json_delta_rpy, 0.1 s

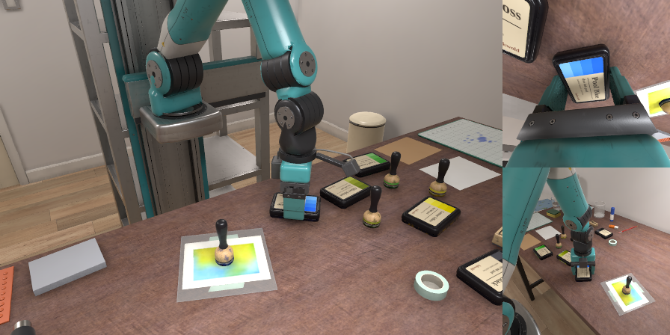R 588 0 22, 0 0 -100, 75 -67 0, 70. Camera 1063 -362 425, -77 42 -48, 50 87 -3

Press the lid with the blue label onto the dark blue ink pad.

{"arm": {"grip": 0.93}}
